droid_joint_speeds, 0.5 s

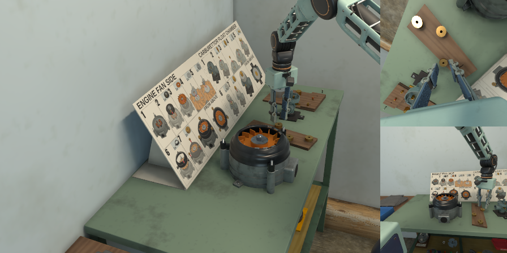R joints 31 59 -17 74 20 50 -14, 484 -401 65, 1 0 -100, 63 78 0, 34. Torso joints 411. Base. Camera 139 925 807, 41 -76 -50, -90 -44 -6

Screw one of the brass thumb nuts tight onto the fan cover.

[0.01, 0.09, 0.02, -0.02, 0.01, -0.06, 0.00, 0.72, 0.000, 0.000, 0.000, 0.000]
